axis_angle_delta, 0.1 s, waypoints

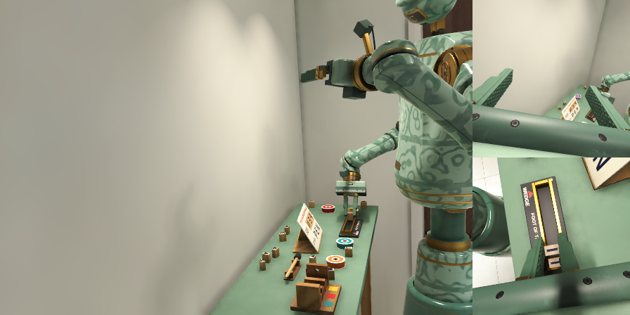R 269 -229 50, 13 51 -85, 97 -23 1, 21. L 362 365 549, 48 -88 -7, -87 -45 -20, 110. Base. Camera 425 1292 553, 17 -97 -17, -98 -15 -9

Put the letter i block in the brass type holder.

right position: -0.1 -0.5 -1.2; rotation: 0.63 0.19 -0.75 0.7; gripper: 0.0
left position: 0.0 0.0 -0.1; rotation: 0.52 -0.14 0.84 0.2
base: 0.0 0.0 0.0
